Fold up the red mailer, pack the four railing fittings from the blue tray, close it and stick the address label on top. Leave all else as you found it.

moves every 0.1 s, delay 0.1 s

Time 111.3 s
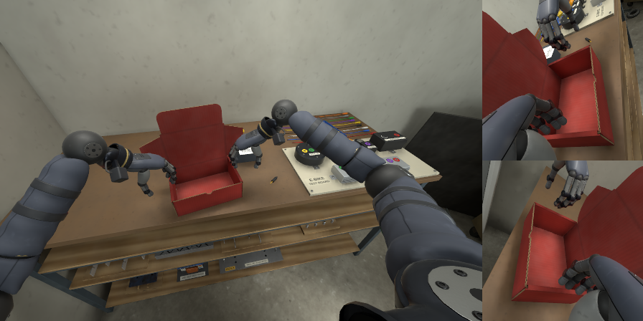C540 R506603371500600500400499510058t515511624i521582625m504586629r487583621l473585609e589578324 L439602344500600501432501427057t515489624i521418625m506416629r488417622l473415609e391591266 E478540

R520478472500504501500 L512477465501495499500m499501496
R518483477500506502500m500499498 L510481471503491498500
R515485481501509503500 L508482475504488497500
R512485485502513505500 L506481478505485497500
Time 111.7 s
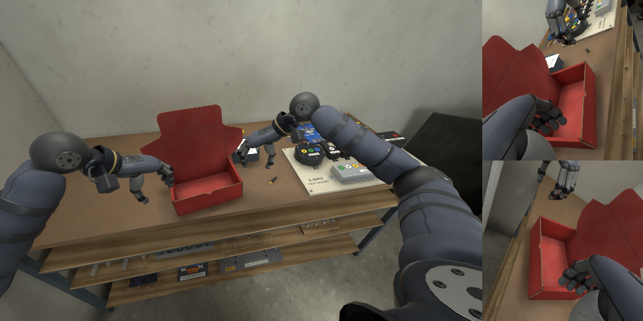C540 R513594360497600502402496519056t515511624i521582625m504583625r487583621l473585609e601574316 L444592331502600506441506419057t515489624i521418625m504417625r488417622l473415609e387592260 E478540

R509485488502515505500 L505481480506484497500
R508486490502515506500 L505482481506484497500
R507487492502515506500 L505482482506483497500
R507486491502516506500 L506482482506483497500
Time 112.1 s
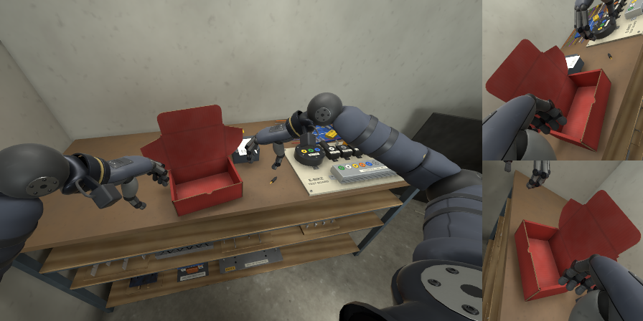C540 R517588356489599507409487540056t515511624i521582625m504583625r487583621l473585609e610569309 L446584323504599516463516408057t515489624i521418625m504417625r488417622l473415609e385592258 E478540

R507486490503516506500 L506481482506484497500
R507486490503516506500 L505482481506484497500
R507486491502515506500 L504487487505488498500
R507486491502515506500 L502495495502495499500
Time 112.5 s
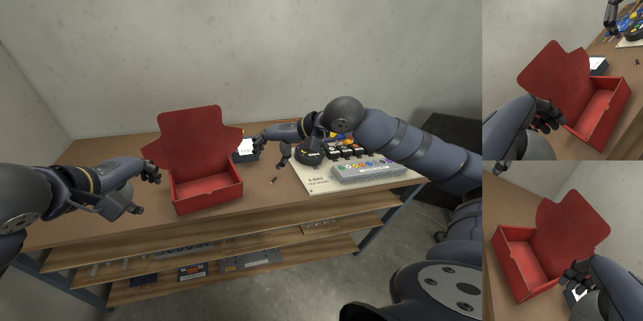C539 R519582352483597514423477559056t515511624i521582625m504583625r487583621l473585609e617563301 L448577317503597526485526405057t515489624i521418625m504417625r488417622l473415609e386590261 E478540

R504490494502511504500
R501496497
hold
hold
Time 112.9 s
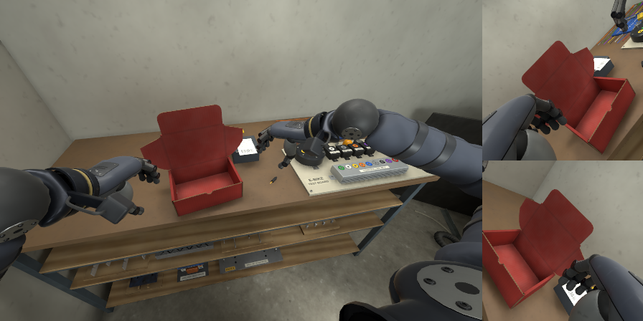C540 R520579350481596518430474566056t515511624i521582625m504583625r487583621l473585609e620560298 L448577317504597526486526404057t515489624i521418625m505417625r488417622l473415609e386590261 E478540

hold
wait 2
Rt500496501i500505501m500502500r500497500l500499500
Rt500489501i501512501m500509501r501480493l501489500
Rt500482500i502519500m501517501r501463475l504468492
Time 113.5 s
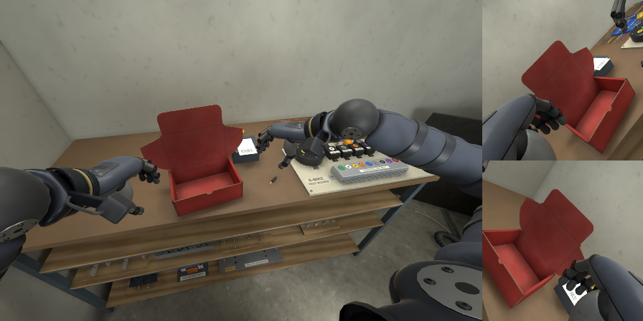C540 R520579350481597518430474566061t515509625i521586626m504584625r487581621l473584609e619560298 L448577317504597526486526404057t515489624i521418625m505417625r488417622l473415609e386590261 E478540

Rt500482498i502517498m502520500r502464456l507455468
Rt500487498i502510498m502515499r500478458l505468455
Rr501494472l501488463
Rl500500481
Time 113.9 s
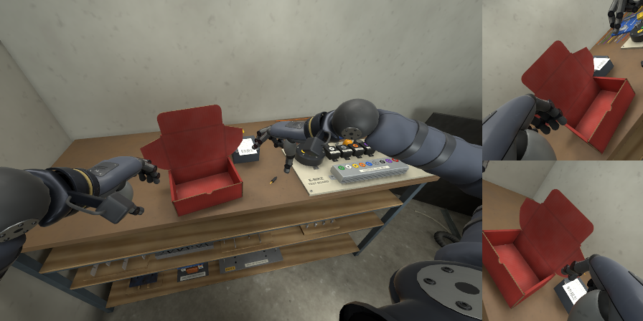C540 R520579350481597518430474566096t515488623i524604625m506605626r489540574l479538571e619560298 L448577317504597526486526404057t515489624i521418625m505417625r488417622l473415609e386590261 E478540

Rr501500495l501500497
Rl501500498 Li500499500
Lt500503501i500495501m500498501r499503499
Rl500501498 Lt500511501i501487501m500491501r500521492l501511500
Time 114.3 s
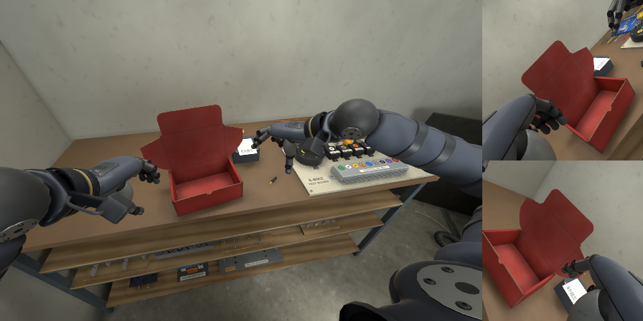C540 R520579350481597518430474566096t515487623i524605624m506607625r490540567l479538561e619560298 L448577317504597526486526404058t515490624i521416626m504417625r488417621l473415609e386590261 E478540

Lt500518500i502484501m501483501r501537475l505533491
Lt500519498i502485499m502480500r502536457l507545468
Li502490498m502485499r502521458l505532455
Li501494498r501507474l501511463
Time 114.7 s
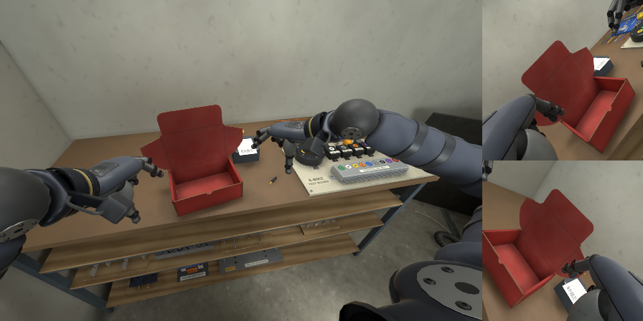C540 R520579350481597518430474566096t515487623i524605624m506607625r490540567l479539560e619560298 L448577317504597526486526404096t515510624i523397625m506396626r489459579l479461579e386590261 E478540

Lr501501491l500500482
Lr500500498
R500499500 L500499500r500499496l500500498
R500493500e500491500 L500493500r500500498e499493499
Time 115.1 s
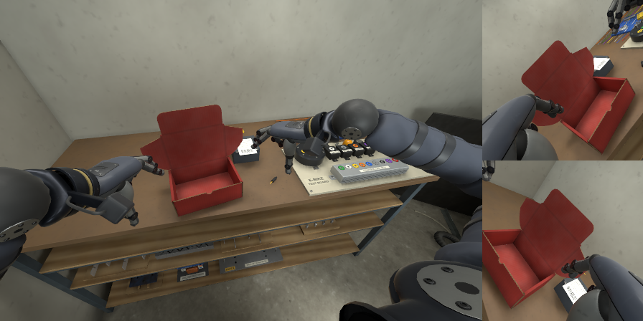C540 R520579350481597518430474566096t515487623i524605624m506607625r490540567l479539560e619560298 L448577317504597526486526404096t515512623i524396625m507393625r490460569l479461561e386590261 E478540

R500485500e500482499 L500485500r500500498e499485499
R500478500e500478500 L500478499r500500499e500479500
R500476499e500478501 L500476499e500477501
R500477499e500478501 L500477500e500477501
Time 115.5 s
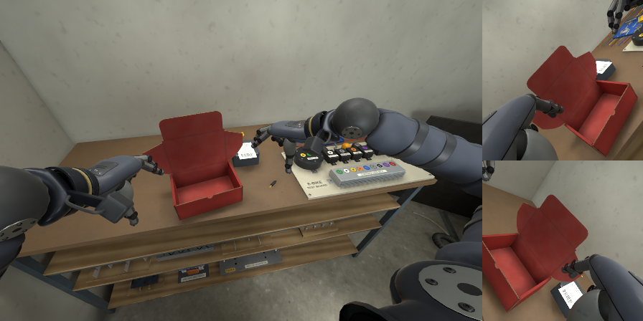C539 R520578351481597518429474566096t515487623i524605624m506607625r490540567l479539560e619560298 L448576317504597526486526404096t515512623i524396625m507393625r490460567l478461560e386590261 E478540

R500482500e500479499 L500482500e499481498
R500490500e501486499 L500489500e500489498
Le500497499
R500500500
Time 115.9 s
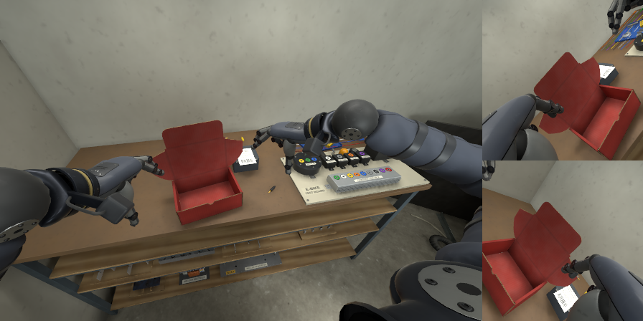C539 R520579350481597518429474566096t515487623i524605624m506607625r490540567l479539560e620560298 L448577317504597526486526404096t515512623i524396625m507393625r490460567l478461560e386590261 E478540

hold
hold
hold
B500500498
B500500492
